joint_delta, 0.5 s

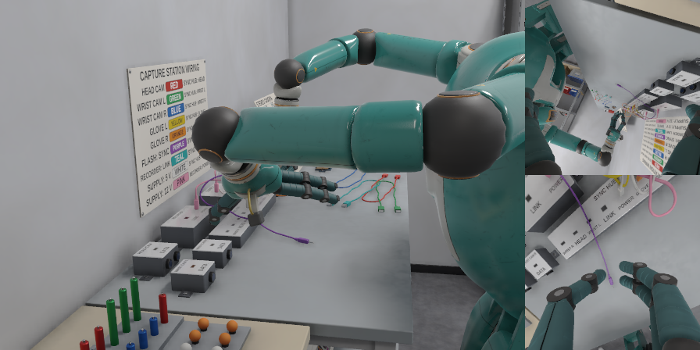R joints 100 56 -87 100 -86 75 7, 496 -143 962, 11 1 -99, -53 -84 -7, 18, tips 0 -18 146, 12 17 147, -12 17 146. L joints 50 84 -40 91 -43 82 24, 411 300 1001, -13 -73 -67, 97 6 -26, 126, tips 0 101 126, 12 -102 129, -12 -102 128. Torso joints 478. Base. Camera 211 1154 1275, 24 -94 -24, -97 -24 -3

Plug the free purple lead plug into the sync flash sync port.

R425355521225731628385501t500500500i500500500m500501500 L500499499499500500500500t500501500i500500500m500500500 B500500500
